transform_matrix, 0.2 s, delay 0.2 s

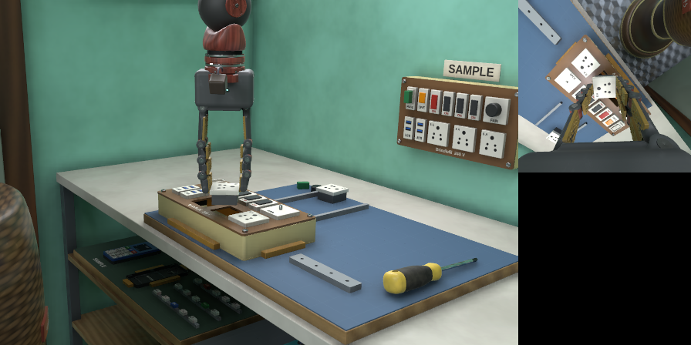R 484 127 122, 1 0 -100, -96 26 -1, 47. Camera 304 -818 380, 24 94 -25, 97 -24 2
matrix: -0.264 -0.965 0.009 0.484 -0.965 0.264 0.000 0.127 -0.002 -0.009 -1.000 0.122; gripper: 0.047

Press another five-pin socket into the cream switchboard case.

matrix: 0.336 -0.942 0.005 0.466 -0.942 -0.336 0.005 0.183 -0.004 -0.006 -1.000 0.122; gripper: 0.038
